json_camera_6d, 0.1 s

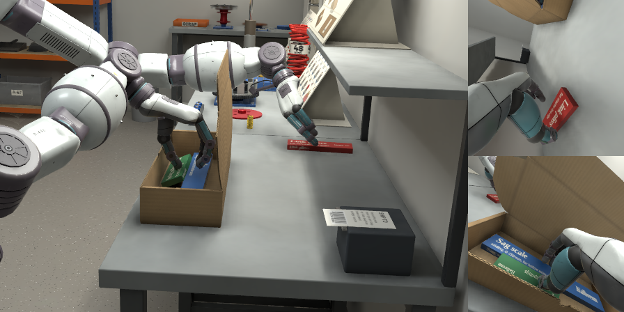R -103 9 1428, 16 95 27, 98 -14 -10, 31, tips 21 30 153, 30 81 154, 6 84 154. L 218 -58 1735, 61 77 16, 10 -29 95, 49, tips 21 -10 153, 21 -105 155, 9 -54 93. Base. Camera 1221, 4 -96 -29
{"right": {"position": [-0.103, 0.009, 1.428], "rotation": [0.059, -0.280, 0.958, 0.985, -0.142, -0.102], "gripper": 0.031, "thumb": [0.021, 0.030, 0.153], "index": [0.030, 0.081, 0.154], "middle": [0.006, 0.084, 0.154]}, "left": {"position": [0.218, -0.058, 1.735], "rotation": [-0.784, 0.566, 0.256, 0.105, -0.286, 0.953], "gripper": 0.049, "thumb": [0.021, -0.010, 0.153], "index": [0.021, -0.105, 0.155], "middle": [0.009, -0.054, 0.093]}, "base": [0.000, 0.000, 0.000]}

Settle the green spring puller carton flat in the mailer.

{"right": {"position": [-0.095, 0.024, 1.431], "rotation": [0.060, -0.279, 0.958, 0.984, -0.145, -0.104], "gripper": 0.021, "thumb": [0.022, 0.041, 0.151], "index": [0.030, 0.077, 0.153], "middle": [0.006, 0.081, 0.153]}, "left": {"position": [0.219, -0.056, 1.736], "rotation": [-0.785, 0.565, 0.255, 0.105, -0.285, 0.953], "gripper": 0.049, "thumb": [0.021, -0.010, 0.153], "index": [0.022, -0.105, 0.155], "middle": [0.008, -0.054, 0.093]}, "base": [0.000, 0.000, 0.000]}
